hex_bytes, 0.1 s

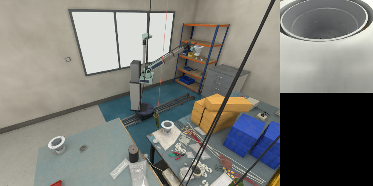R 902 475 1965, 35 41 -84, -92 -1 -39, 84. Base. Camera 1174, 0 53 85, 100 0 0

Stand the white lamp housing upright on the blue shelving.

800800800800800800556812803808
